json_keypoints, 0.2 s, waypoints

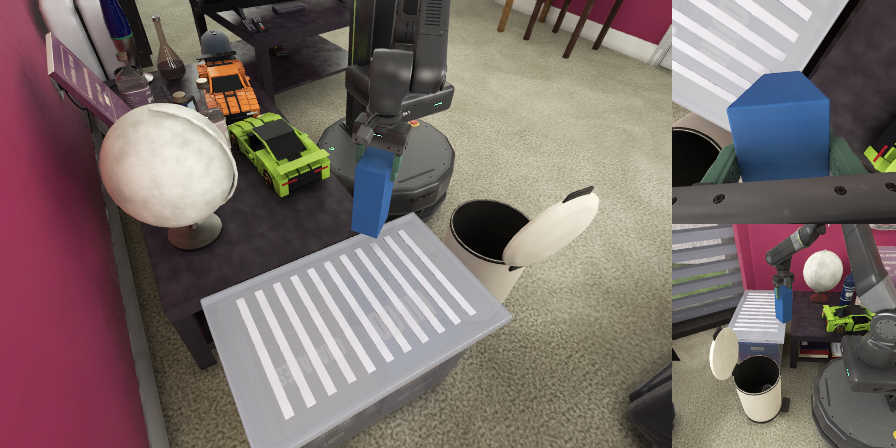R 466 -383 606, 0 0 -100, -79 -61 0, 69. Camera 998 -785 1137, -59 34 -73, 48 88 2
{"arm": {"points": [466.5, -382.4, 725.5, 501.5, -355.2, 605.4, 430.8, -410.0, 605.7]}}

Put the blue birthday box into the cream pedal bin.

{"arm": {"points": [482.5, -341.8, 726.3, 512.0, -310.2, 606.2, 453.0, -373.6, 606.3]}}
